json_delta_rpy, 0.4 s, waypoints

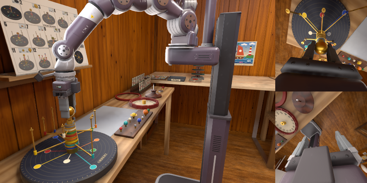R 177 -446 297, 0 0 -100, -47 -88 0, 94. L 409 562 195, 1 0 -100, 26 -97 0, 41. Base. Camera -37 1040 426, 33 -91 -24, -94 -34 0

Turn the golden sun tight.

{"right": {"rotation": {"roll": 0.1, "pitch": 0.0, "yaw": 0.0}}, "left": {"position": {"x": -0.8, "y": 0.2, "z": -0.1}, "rotation": {"roll": 0.2, "pitch": 0.6, "yaw": -49.0}, "grip": 0.38}, "base": {"forward": -0.1, "left": 0.1, "turn_left": 0.0}}
